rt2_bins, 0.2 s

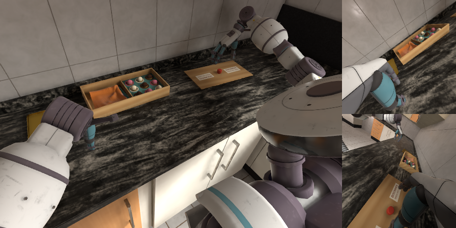R 852 -438 114, -1 0 -100, 1 100 0, 119, tips 21 -12 152, 33 126 155, 9 129 154. L 561 398 111, 0 0 -100, -100 0 0, 21, tips 21 -29 153, 22 -87 155, 8 -54 93. Base. Camera 76 376 662, 61 -38 -70, -47 -88 7

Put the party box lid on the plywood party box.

0 128 128 123 128 128 119 40 128 133 128 127 122 128 128 123 128 128 128 128 128 128 128 210 128 128 128 128 128 128 128 128 128 128 128 128
